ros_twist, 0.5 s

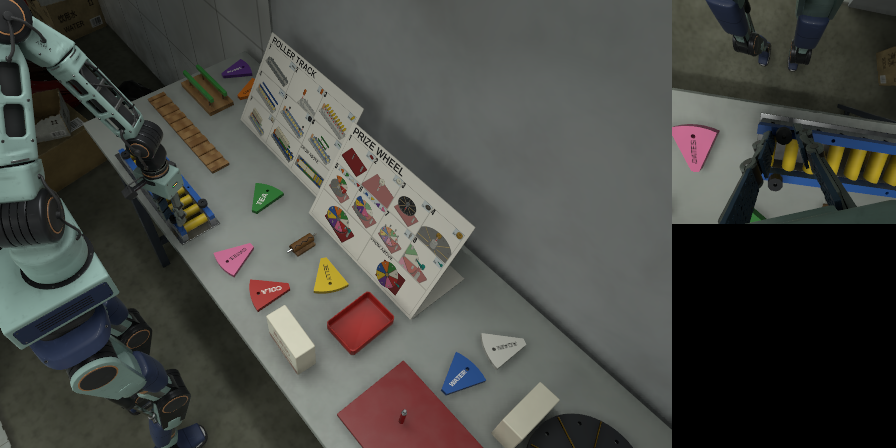R 311 86 74, 0 1 -100, -42 91 1, 34. Base. Camera 100 -856 1223, 37 46 -80, 79 -62 1

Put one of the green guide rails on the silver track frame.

twist: {linear: {x: -0.002, y: -0.001, z: 0.059}, angular: {x: 0.00, y: 0.02, z: 0.00}}
gripper: {position: 0.034}
cmd_vel: {linear: {x: 0.000, y: 0.000}, angular: {z: 0.000}}
